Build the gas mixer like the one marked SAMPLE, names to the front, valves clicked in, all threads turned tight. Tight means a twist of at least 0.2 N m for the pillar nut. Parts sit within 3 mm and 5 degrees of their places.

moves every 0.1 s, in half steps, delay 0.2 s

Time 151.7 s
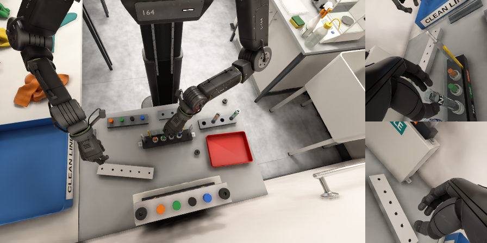C569 R438665274500600500538500408016t513525604i520554605m505554605r492534556l482533550e386612357 L501677305500600496572503570027t512480604i520441605m505440606r491467554l482468548e579626365

L613442542r500500501
L630452548l500500501e615422554
L639460551502502500500
L641466553
L641474553504502499500
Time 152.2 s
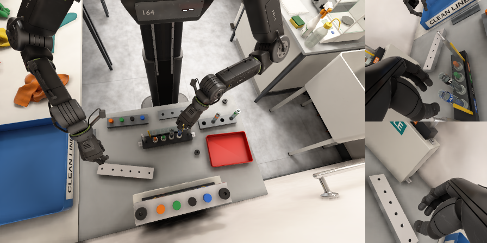C569 R438665274500600500538500408016t513525604i520554605m505554605r492534556l482533550e386612357 L517665310500600496572503569028t512481604i520441605m505440606r491466555l482468550e595617371

L611482543
L568490525
hold
L508498503500500500500
hold
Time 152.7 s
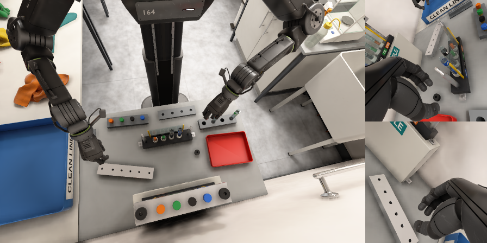C569 R439665275500600500538500408016t513525604i520554605m505554605r492534556l482533550e386612357 L542660319500600498573502568028t512481604i520441605m505440606r491466556l482468550e613599384

hold
hold
hold
Le488522516
L498500502e478542531
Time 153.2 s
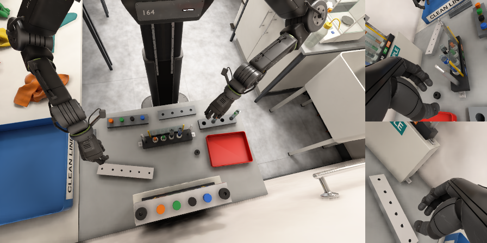C569 R438665275500600500538500408016t513525604i520554605m505554605r492534556l482533550e386612357 L543660319500600498573502568028t512481604i520441605m505440606r491466556l482468550e613598384

Le464562546
Le455570551
Le443576555
Le431580556
Le419582556
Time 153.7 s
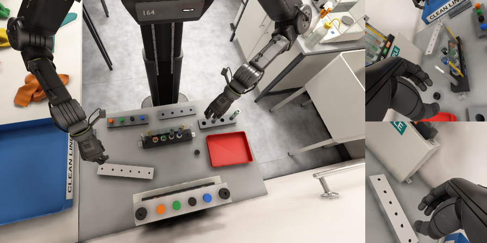C569 R438665275500600500538500408016t513525604i520554605m505554605r492534556l482533550e386613357 L542660319499600498573502568028t512481604i520441605m505440606r491466556l482468550e609605390

Le404584552
Le399578545
Le422554531
hold
hold
